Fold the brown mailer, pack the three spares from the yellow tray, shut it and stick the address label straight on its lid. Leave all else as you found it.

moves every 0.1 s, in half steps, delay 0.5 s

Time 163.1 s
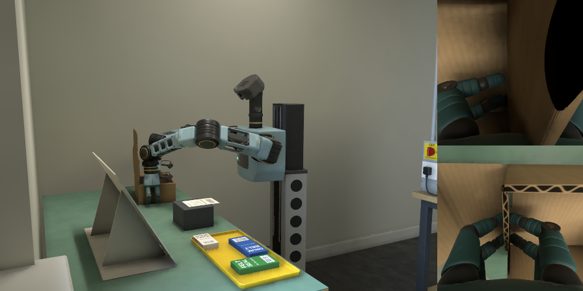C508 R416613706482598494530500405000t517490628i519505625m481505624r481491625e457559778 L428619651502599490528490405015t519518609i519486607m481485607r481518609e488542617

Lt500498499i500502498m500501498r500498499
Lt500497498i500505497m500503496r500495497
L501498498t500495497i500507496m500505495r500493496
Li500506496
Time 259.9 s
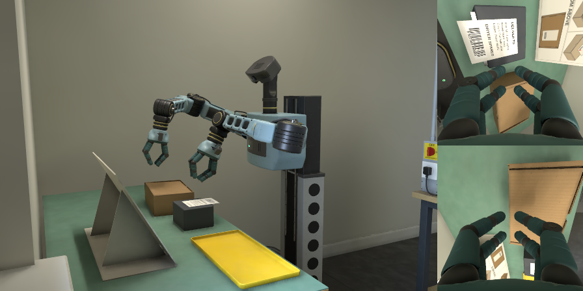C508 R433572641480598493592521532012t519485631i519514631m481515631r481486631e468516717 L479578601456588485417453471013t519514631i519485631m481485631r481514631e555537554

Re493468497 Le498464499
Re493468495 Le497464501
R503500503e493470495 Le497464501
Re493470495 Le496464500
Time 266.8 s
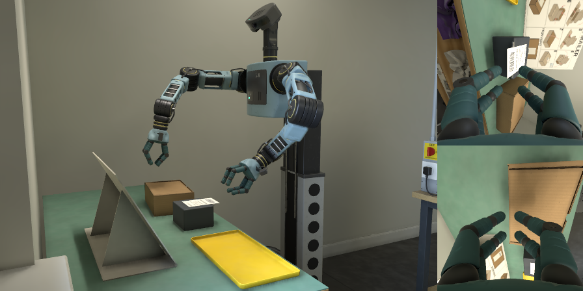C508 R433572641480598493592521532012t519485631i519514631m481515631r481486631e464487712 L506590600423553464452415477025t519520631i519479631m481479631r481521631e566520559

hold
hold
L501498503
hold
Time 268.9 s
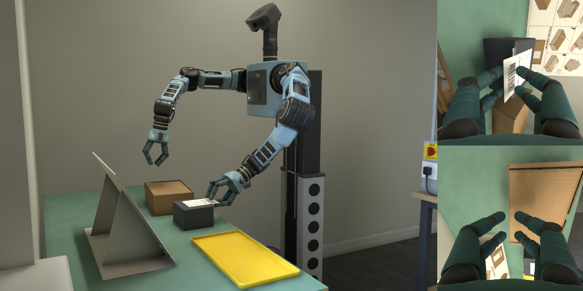C508 R433572641480598493592521532012t519485631i519514631m481515631r481486631e464487712 L493598593423553464452415477012t519515631i519486631m481486631r481513631e561521560

L503494503t500496500m500500499r500499499
L514478508t500499499i500503498m500504498r500495497
L525458513t500496497i500509495m500509495r500487494e513480490
L537446520t500492496i500515492m500515493r500482492
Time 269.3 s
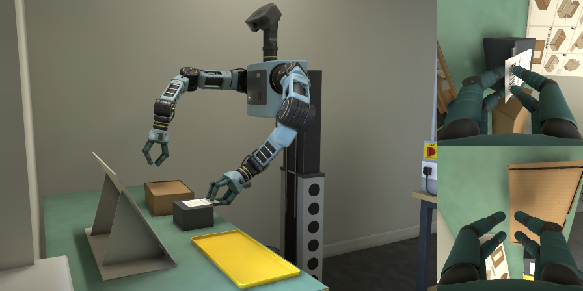C508 R433572641480598493592521532012t519485631i519514631m481515631r481486631e464487712 L493598593423553464452415477002t519510631i519491631m481491631r481508632e561521560

L547440524t500491496i500516492m500517492r500482492
L548440526i500514493r500485492
L542442528r500485492
L512444548498502504500
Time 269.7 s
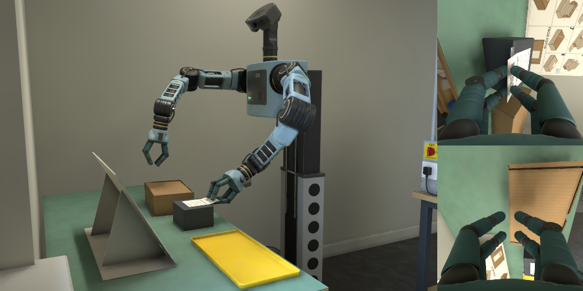C508 R433572641480598493592521532012t519485631i519514631m481515631r481486631e464487712 L494595594423553464452415477000t519508630i519494631m481492631r481506631e562520559

L475444572497504507500
L445452592495504511500
L430464601494504510500e399564551
L423478602494504510500e394562562
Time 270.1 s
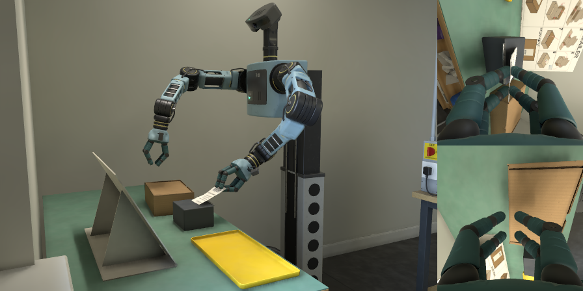C508 R433571641480598493592521532012t519485631i519514631m481515631r481486631e464487712 L502585598424553464452416477000t519507630i519495630m481493631r481504631e567516557

L422486600495506511500e400554569
L422492595495506511500
L421496591495506511500
L419500586496506509500
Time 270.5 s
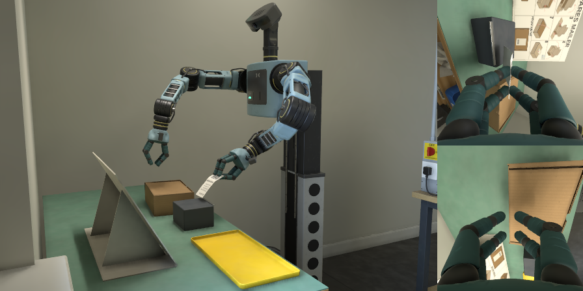C508 R433572641480598493592521532012t519485631i519514631m481515631r481486631e464487712 L495577611420549464456413479000t519507630i519495630m481493631r481504631e557523562

L419504581498506510500
L418508577499506508500
L421512571497506507500
L420516562497506507500
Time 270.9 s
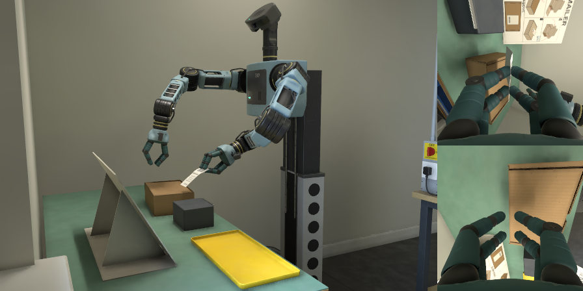C508 R433572641480598493592521532012t519485631i519514631m481515631r481486631e464487712 L481575628417543465461410484000t519507630i519495630m481493631r481504631e541532575

L427518552497506507500
L449512533
L475506518
L494502504
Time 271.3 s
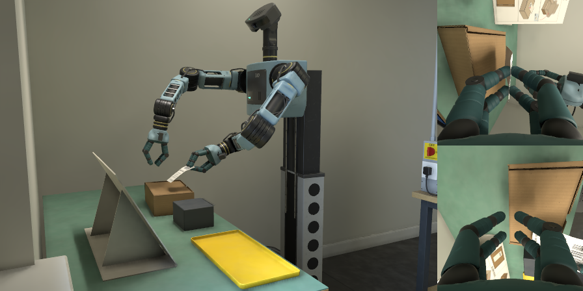C508 R433572641480598493592521532012t519485631i519514631m481515631r481486631e464487712 L467576641414538467465407486000t519507630i519495630m481493631r481504631e531537588

hold
hold
hold
hold
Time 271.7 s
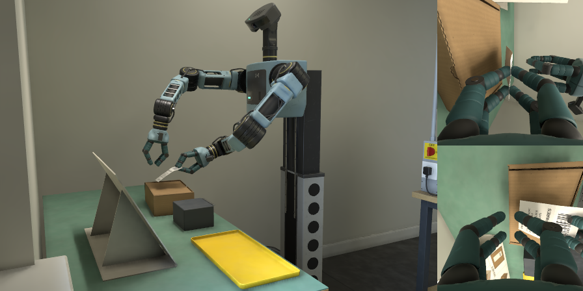C508 R433572641480598493592521532012t519485631i519514631m481515631r481486631e464487712 L457579649412534468468406488000t519507630i519495630m481493631r481504631e526538596

hold
L503500499
hold
hold
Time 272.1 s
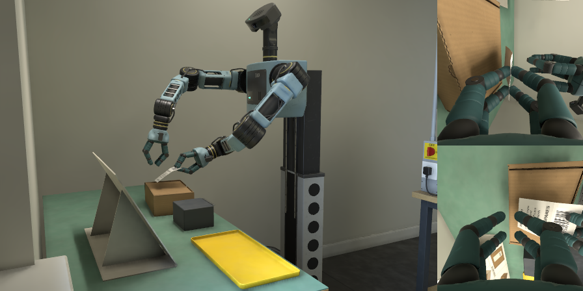C508 R433572641480598493592521532012t519485631i519514631m481515631r481486631e464487712 L457579648412534468468406488000t519507630i519495630m481493631r481504631e526538596

hold
R503516499 L493516497500502500500
R501534498 L484530496500504500500
R500546496 L486540496
R498548495 L494538498500504500500
R500548496 L500532500
R502550496 L502524501
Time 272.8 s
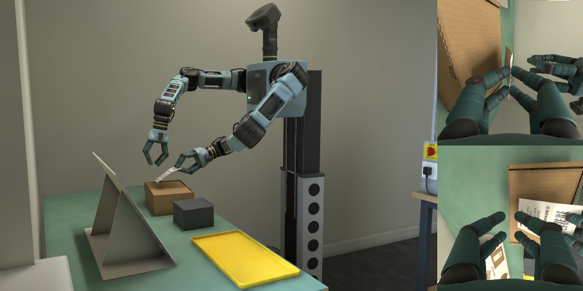C508 R433572641480598493592521532012t519485631i519514631m481515631r481486631e464487712 L456579648412534469468406488000t519507630i519495630m481493631r481504631e526538596

R507556499500498500500 L502516501
R510562502 Li500513493m500517491r500484491e494498504
R509554504
R507540503 L500500500
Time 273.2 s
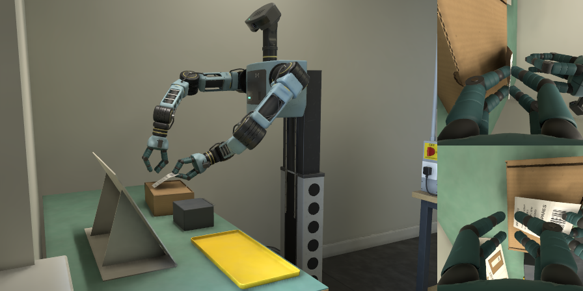C508 R432581640480598493593521532012t519485631i519514631m481515631r481486631e465493709 L454586647411534470467406489000t519507630i519495630m481493631r481504631e527539597

R506528502 L498500499
R506522502 L498500499
hold
hold
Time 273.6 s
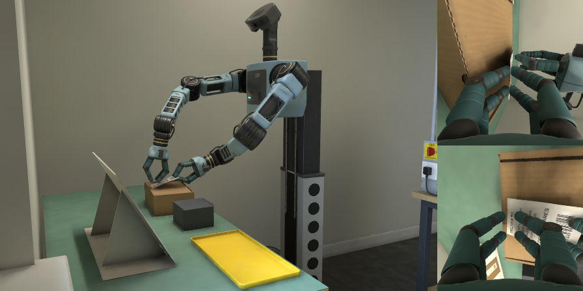C508 R433591640481598493592520533012t519485631i519514631m481515631r481486631e467499706 L454588647411534471467406489000t519507630i519495630m481493631r481504631e527539597

Ri500503502
Ri500504502m500504502 L497500501
Rm500505502
Ri500505503m500506503 Lt500495498i500511495m500513494r500487493
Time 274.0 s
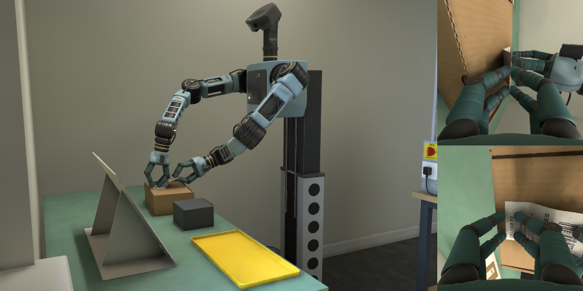C508 R434594640481598493592521533010t519485631i519512630m481512630r481486631e468502706 L454588647411534471467406489000t519506630i519494631m481493631r481505631e527539597

Ri500506503 Lt500498499i500504498m500504498r500495498
Rm500507503 Lt500501500i500499500m500499500r500501500
Ri500507503 Lt500503500i500497500m500497500r500503500
Rm500508503 Lt500505500i500495500m500495500r500505500
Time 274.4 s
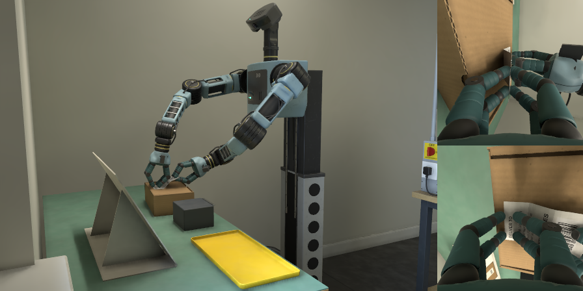C508 R434594640481598493592520533010t519485631i519512630m481511630r481486631e468502706 L454589647411534471467406489000t519506630i519494631m481493631r481505631e527539598

Ri500508503 Lt500510501i500490500m500490500r500512500
Rm500509504 Lt500508501m500489500r500510500
Ri500509504 Lt500505501i500494500m500490500r500507500
Rm500510504 Li500498500m500493500
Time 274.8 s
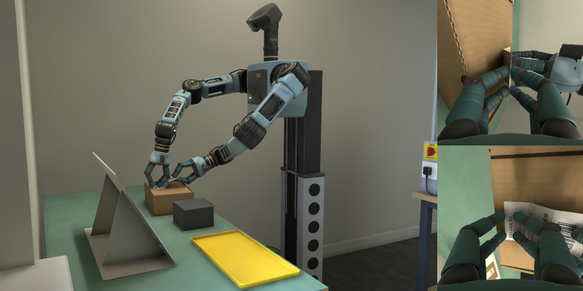C508 R434594640481598493592520533010t519485631i519512630m481512630r481486631e468502706 L454589647411534471467406489000t519508630i519492631m481492631r481506631e527539598

Ri500509504
Rm500510503
Ri500510503 L504500502m500499501
Rm500511503 L507500503m500501501
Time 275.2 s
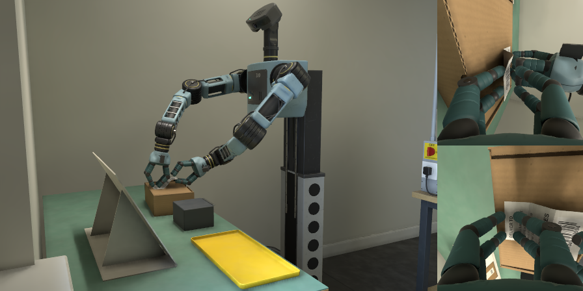C508 R434594640481598493592520533011t519485631i519512630m481512630r481486631e468502706 L454589647411534471467406489017t519516631i519483631m481482631r481516631e527539598

L507500503
Ri500510503 L506500502m500502500
Ri500511503m500511503 L506500502m500502500
L506500502m500502500
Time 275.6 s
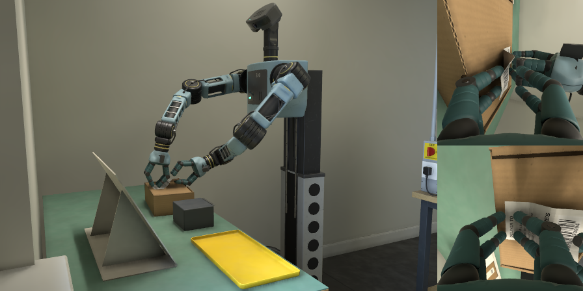C508 R434594640481598493592520533011t519485631i519513631m481513631r481486631e468502706 L454589647411534471467406489018t519517631i519483631m481479631r481517631e527539598

Rm500512503 L506500502m500503500
Ri500511503 L506498502
L507498503m500504499
L507498503
